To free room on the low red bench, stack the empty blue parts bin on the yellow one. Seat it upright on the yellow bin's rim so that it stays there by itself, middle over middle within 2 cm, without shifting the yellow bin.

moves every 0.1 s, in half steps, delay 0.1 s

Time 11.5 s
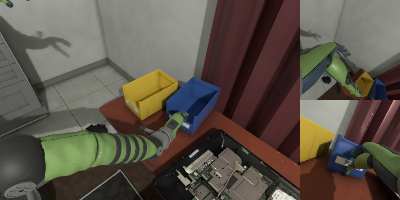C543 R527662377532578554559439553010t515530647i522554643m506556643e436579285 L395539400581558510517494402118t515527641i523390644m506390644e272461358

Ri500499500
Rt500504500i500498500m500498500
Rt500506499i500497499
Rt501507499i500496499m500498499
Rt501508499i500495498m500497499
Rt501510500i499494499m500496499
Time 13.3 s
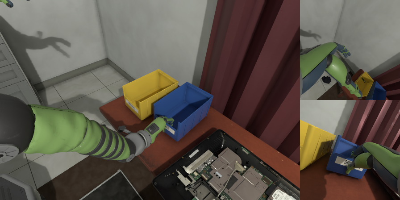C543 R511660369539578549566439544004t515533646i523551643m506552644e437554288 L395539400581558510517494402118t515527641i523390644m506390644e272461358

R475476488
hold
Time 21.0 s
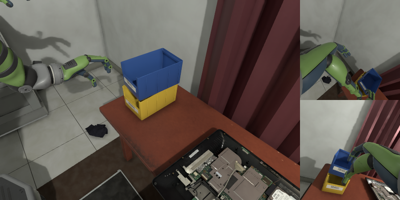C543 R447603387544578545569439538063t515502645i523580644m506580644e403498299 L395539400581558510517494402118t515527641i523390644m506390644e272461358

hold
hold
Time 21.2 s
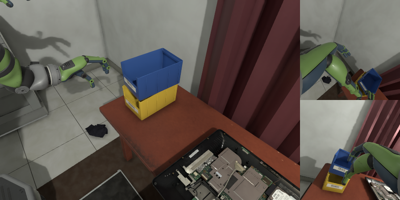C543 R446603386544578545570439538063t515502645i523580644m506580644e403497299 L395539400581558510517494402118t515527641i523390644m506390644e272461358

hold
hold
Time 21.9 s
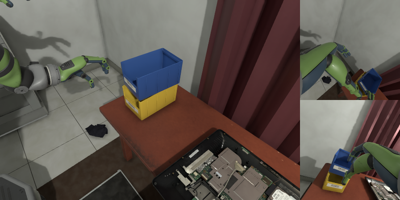C543 R446603386544578545570439538063t515502645i523580644m506580644e403497299 L395539400581558510517494402118t515527641i523390644m506390644e272461358

done
